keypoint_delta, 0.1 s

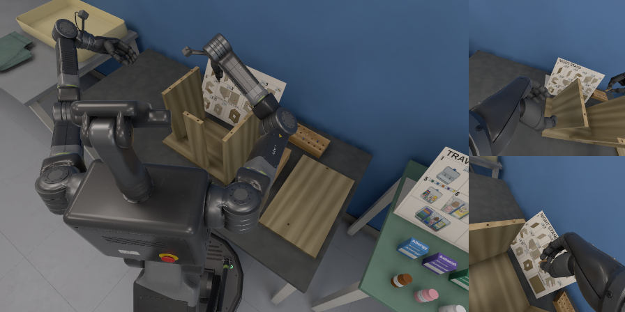R -59 682 844, 0 100 3, 5 -3 100, 0, tips 15 40 125, 24 56 125, 6 55 125, -10 40 64, -21 39 58. L -410 654 905, 73 58 -37, -27 -25 -93, 44, tips 15 -17 124, 21 -77 126, 4 -76 125, -13 -77 122, -28 -79 109. Base. Camera 1050, 0 83 56, 100 0 0

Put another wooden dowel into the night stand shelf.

R439494498500500503499501494t500501500i500499500m500499500r500500499l500500500 L500500500500500500500500500t500500500i501500500m500500500r500499500l500500500 B500500500
